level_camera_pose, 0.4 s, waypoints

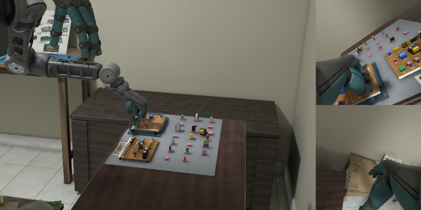R -157 176 815, 0 100 0, 78 0 -62, 96, tips 15 -12 123, 21 106 124, 4 106 125, -13 107 122. L -69 645 1582, 2 100 0, -100 2 9, 0, tips 14 -39 125, 17 -49 125, 7 -44 68, -10 -42 61. Base. Camera 682, 1 34 94, 100 -2 0
R461544454500600500578500438096t500500500i500500500m500500500r500500500 L483661645502600500400502509000t500500500i500500500m500500500r500500500 B500500500

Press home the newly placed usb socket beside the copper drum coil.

R460544454500600500578500438096 L483660646500600500400500508000t501490497i501507497
